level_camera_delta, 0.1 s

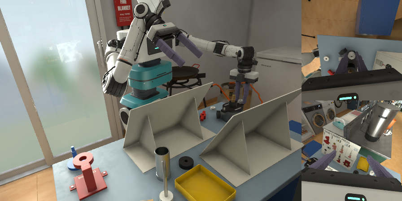R 130 161 710, 62 62 -48, -61 0 -79, 128. L 456 480 985, 0 100 0, 67 0 -75, 29. Base. Camera 574, -3 41 91, 100 8 0

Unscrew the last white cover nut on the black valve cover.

R500500500 L500499500500453500515 B500500500
